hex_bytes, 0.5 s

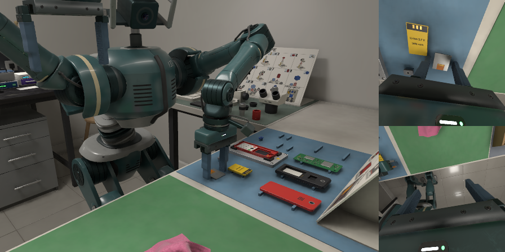R -201 55 500, 0 100 0, -67 0 -74, 110. L 67 358 672, 0 100 0, -74 0 -68, 52. Base. Camera 1195, 0 33 94, 100 0 0

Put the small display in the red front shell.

8008008008008008000007FE800804800800800ABB800800800
